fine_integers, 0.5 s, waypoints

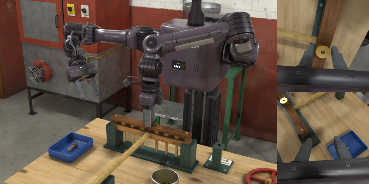R 500 -248 1073, 34 62 -71, 87 -49 -1, 48. L 473 1 1007, 0 0 -100, -99 -16 0, 37. Base. Camera 1561 558 1631, -81 -45 -38, -49 87 0
50018,-24782,107281,-22374,-13053,-9181,4837,47257,62,100748,23965,-20304,-52,3696,0,0,0

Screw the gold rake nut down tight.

50037,-24794,107266,-22360,-13118,-9226,4838,47227,0,100799,25746,-18012,-93,0,7,33,0
